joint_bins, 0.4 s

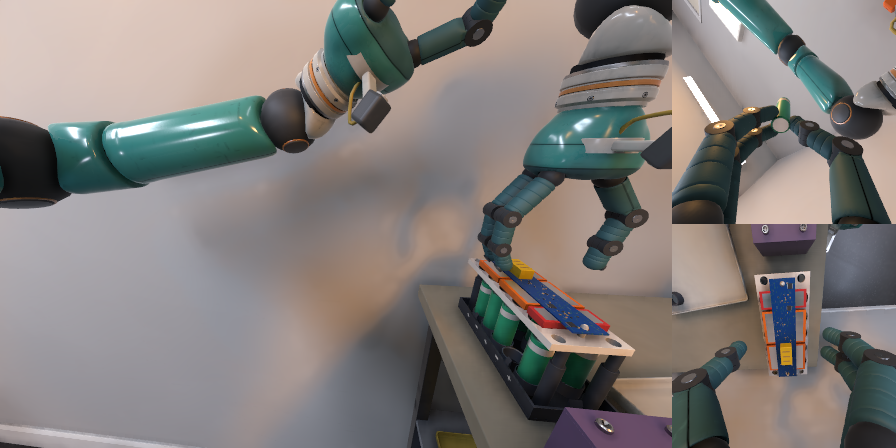R joints 109 35 -94 81 106 -75 -53, 503 -25 148, 0 0 -100, -46 89 0, 84, tips 0 -51 145, 12 50 146, -12 50 147. L joints 46 58 -34 113 5 42 17, 400 56 393, -5 -90 44, 86 -27 -44, 9, tips 0 13 144, 12 -14 146, -12 -13 146. Torso joints 473. Base. Head 33 20. Camera 186 51 266, 79 51 -34, 54 -84 0

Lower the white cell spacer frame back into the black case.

114 118 125 120 117 137 127 170 128 128 128 128 128 128 128 128 128 128 128 128 128 128 128 128 0 128 128 128 128 128 128 128 128 128 128 128 128 128 128 128
